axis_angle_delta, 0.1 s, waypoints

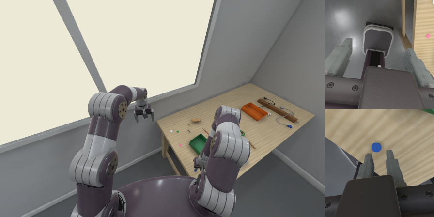R 234 -293 57, -1 1 -100, -24 -97 0, 24. L 509 50 324, 0 0 -100, 0 -100 0, 94. Base. Camera 23 -12 908, 70 -9 -71, -13 -99 0

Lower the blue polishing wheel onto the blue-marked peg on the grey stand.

right position: 0.1 0.5 -1.5; rotation: -0.84 -0.05 0.54 0.3; gripper: 3.4
left position: 0.1 0.0 0.0
base: 0.1 0.0 0.0
